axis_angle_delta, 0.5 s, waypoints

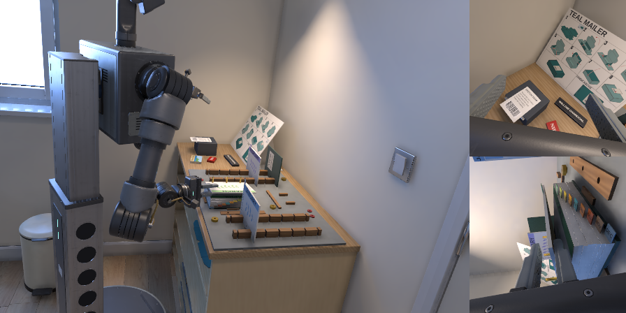R 346 -162 81, 100 -8 -6, -7 -14 -99, 18. L 584 342 320, 85 20 -49, 24 -97 2, 110. Base. Camera -417 -1123 652, 62 71 -33, 77 -62 12

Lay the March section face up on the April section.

right position: -4.1 0.3 0.4; rotation: 0.04 1.00 0.00 2.7; gripper: 1.8
left position: 0.0 0.0 0.0
base: 0.0 0.0 0.0
